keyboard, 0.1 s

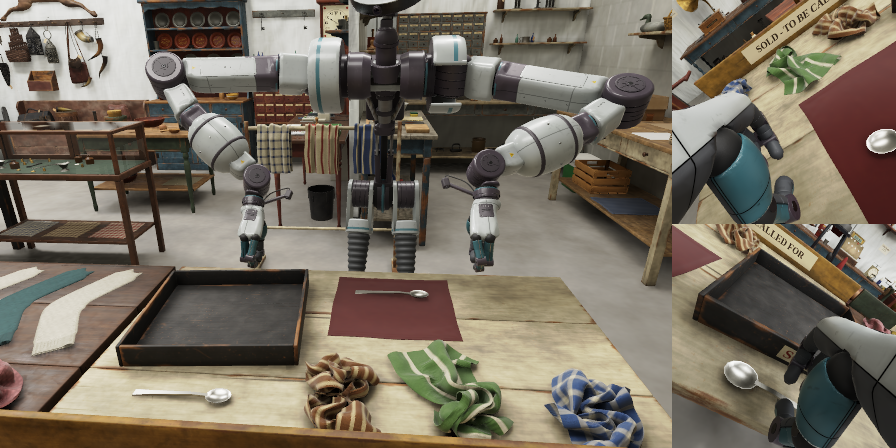R -241 575 1167, -1 100 -8, -14 -8 -99, 11, tips 24 36 133, 26 80 135, 9 54 93. L 346 513 1013, 0 100 -1, 11 1 99, 13, tips 24 -35 134, 26 -82 135, 8 -54 93. Base. Camera 1402, -1 36 93, 100 2 0

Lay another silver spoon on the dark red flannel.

R> f4 x1
